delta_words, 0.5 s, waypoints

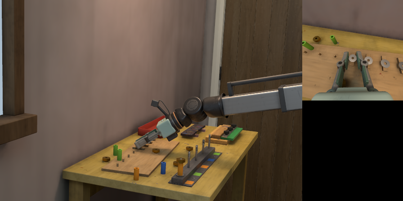R -20 411 1544, -81 57 9, 11 0 99, 22. Camera 1220, 1 17 99, 100 -4 0

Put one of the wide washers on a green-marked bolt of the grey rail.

R right 7 up 16 near 10 ccw 1 close 10
